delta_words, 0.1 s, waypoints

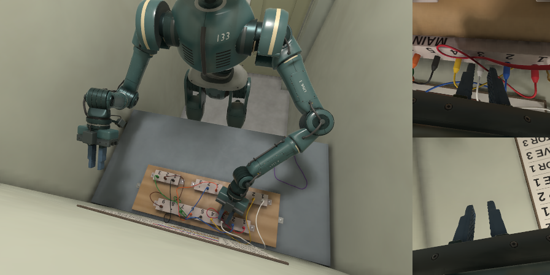R -389 582 194, -19 57 -80, 97 0 -24, 22. L 16 841 49, -33 74 -59, 87 0 -50, 22. Base. Camera 906, -6 90 43, 100 6 0

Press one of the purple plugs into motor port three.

R right 1 down 1 L right 17 up 30 away 23 tipaway 0 B500500499
